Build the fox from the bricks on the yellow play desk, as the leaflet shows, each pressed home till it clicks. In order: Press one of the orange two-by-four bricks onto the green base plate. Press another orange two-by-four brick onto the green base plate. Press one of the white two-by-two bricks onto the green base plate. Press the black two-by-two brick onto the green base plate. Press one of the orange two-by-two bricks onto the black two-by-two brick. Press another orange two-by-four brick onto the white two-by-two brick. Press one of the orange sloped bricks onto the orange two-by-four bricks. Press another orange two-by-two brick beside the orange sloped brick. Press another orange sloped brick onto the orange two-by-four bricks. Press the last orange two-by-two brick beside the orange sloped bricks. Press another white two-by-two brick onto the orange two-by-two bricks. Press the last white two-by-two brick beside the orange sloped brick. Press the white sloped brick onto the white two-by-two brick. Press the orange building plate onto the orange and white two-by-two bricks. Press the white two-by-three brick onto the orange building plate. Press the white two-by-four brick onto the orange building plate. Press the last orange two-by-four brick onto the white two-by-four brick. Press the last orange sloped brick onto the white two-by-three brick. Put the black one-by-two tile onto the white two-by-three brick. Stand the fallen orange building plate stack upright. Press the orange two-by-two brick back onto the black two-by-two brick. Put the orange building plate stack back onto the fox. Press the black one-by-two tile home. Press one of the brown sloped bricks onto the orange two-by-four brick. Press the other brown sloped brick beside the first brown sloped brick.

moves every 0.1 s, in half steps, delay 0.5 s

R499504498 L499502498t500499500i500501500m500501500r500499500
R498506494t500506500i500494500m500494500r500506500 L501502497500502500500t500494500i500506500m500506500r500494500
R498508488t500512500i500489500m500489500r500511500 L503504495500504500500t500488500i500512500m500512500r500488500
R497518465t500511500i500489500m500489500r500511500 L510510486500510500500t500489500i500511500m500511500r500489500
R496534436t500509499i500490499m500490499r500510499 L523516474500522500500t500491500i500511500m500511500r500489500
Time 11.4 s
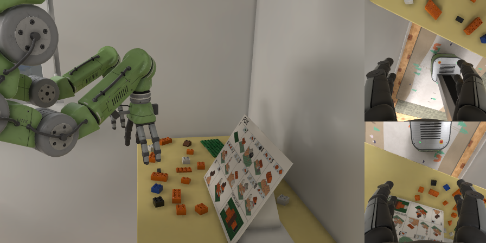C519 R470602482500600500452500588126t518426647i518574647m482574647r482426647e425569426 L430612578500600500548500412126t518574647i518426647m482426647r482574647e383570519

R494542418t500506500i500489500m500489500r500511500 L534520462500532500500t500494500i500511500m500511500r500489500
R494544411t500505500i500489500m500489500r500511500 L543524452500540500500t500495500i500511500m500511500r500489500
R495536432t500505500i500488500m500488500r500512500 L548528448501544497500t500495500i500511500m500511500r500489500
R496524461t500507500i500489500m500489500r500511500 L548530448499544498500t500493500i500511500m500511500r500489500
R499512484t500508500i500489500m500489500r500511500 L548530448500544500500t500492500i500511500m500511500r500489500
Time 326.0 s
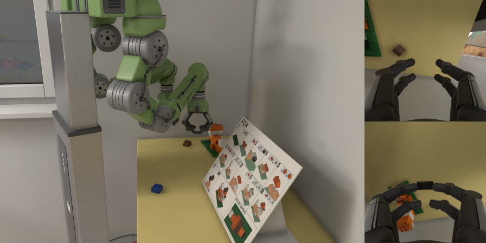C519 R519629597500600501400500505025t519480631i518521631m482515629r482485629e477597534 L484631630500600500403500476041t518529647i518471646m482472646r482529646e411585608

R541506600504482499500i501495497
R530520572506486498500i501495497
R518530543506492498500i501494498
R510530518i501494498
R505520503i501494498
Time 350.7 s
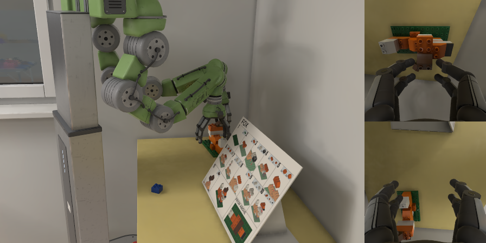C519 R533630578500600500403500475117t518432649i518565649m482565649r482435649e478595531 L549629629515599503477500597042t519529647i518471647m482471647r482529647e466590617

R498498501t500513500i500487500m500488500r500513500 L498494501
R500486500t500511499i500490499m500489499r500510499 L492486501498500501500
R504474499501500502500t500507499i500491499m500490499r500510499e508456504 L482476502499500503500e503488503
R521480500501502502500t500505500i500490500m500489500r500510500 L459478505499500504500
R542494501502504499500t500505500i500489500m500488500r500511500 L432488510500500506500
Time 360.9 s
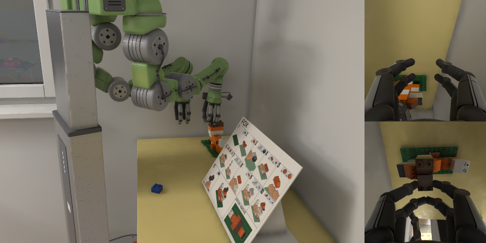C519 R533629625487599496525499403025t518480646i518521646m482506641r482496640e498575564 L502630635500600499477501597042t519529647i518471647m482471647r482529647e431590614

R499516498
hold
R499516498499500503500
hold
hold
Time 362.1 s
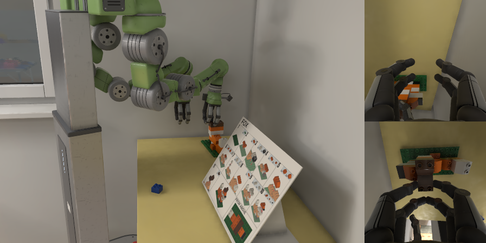C519 R534630625487599496524500403025t518480646i518522646m482506641r482496641e498576564 L502630635500600499477501597042t519529647i518471647m482471647r482529647e431590614

R497500499t500495500i500502500m500510503r500487503
R500498500t500493501i500506501m500515504r500483504
R502492499t500490501i500510500m500517503r500482503
R506478500t501486500i500514500m500520502r500480502
R514462504t501491500i500510500r500485501
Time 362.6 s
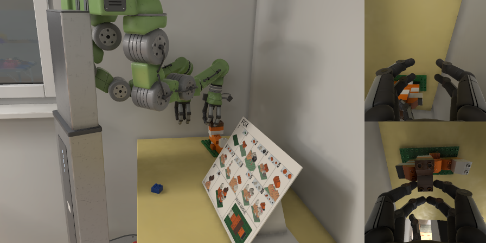C519 R534630625486599496524499403032t518477646i518525646m482510642r482493641e498576564 L502630636500600499477501597042t519529647i518471647m482471647r482529647e431590614

R534450508m500509500
R556446511
R563452513
R559462514r500499500e545458529
R540476508
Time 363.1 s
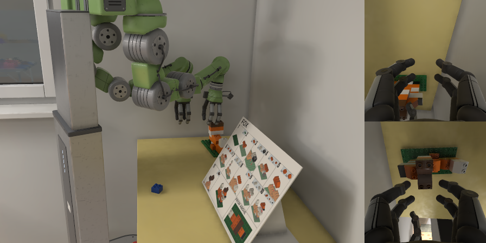C519 R535626625486599496524499403062t518460647i518538647m482535647r482465646e498574565 L502630636500600499477501597042t519529647i518471647m482471647r482529647e431590614

R518488505
R504496501
hold
hold
hold
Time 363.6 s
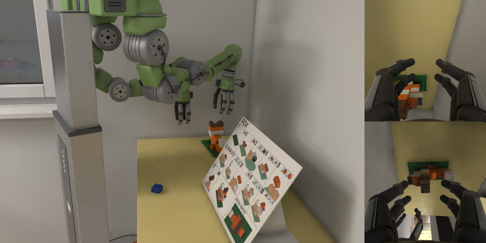C519 R549613629486599496524499403066t519459647i518541647m482541646r482460647e508563572 L502630636500600499477501597042t519529647i518471647m482471647r482529647e431591614

hold
hold
hold
hold
hold
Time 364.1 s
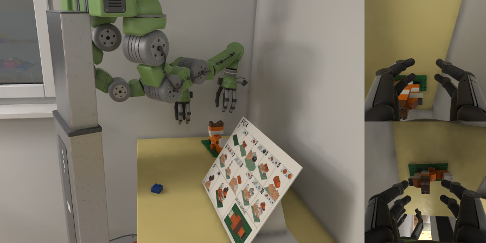C519 R550612629486599496524499403066t519459647i518541647m482541646r482459647e510562573 L502630635500600499477501597042t519529647i518471647m482471647r482529647e431591614

hold
hold
hold
hold
hold
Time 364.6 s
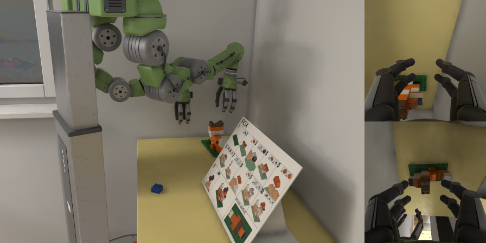C519 R551612629486599496524499403066t519459647i518541647m482541646r482459647e510562573 L502630635500600499477501597042t519529647i518471647m482471647r482529647e431591614

hold
hold
hold
hold
hold
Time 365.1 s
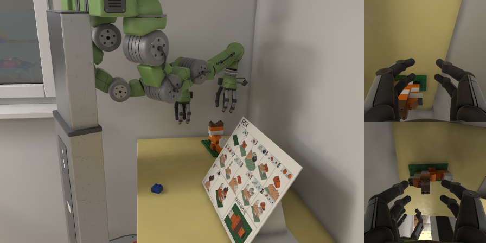C519 R551612629486599496524499403066t519459647i518541647m482541646r482459647e510562573 L502630635500600499477501597042t519529647i518471647m482471647r482529647e431591614

done
